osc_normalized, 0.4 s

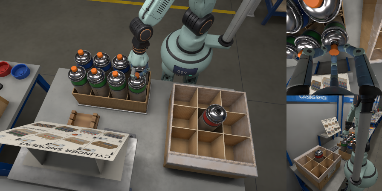R 291 -267 351, 16 -7 -98, 71 70 6, 22, tips 0 -19 146, 17 9 146, -17 9 146. Base. Camera 792 -156 1083, -47 -7 -88, -16 99 0

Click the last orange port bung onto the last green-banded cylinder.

[0.002, 0.004, 0.010, 0.000, 0.000, 0.000, 0.58, 0.000, -0.071, 0.019, 0.067, 0.038, 0.024, -0.074, 0.051, 0.026, 0.000, 0.000, 0.000]
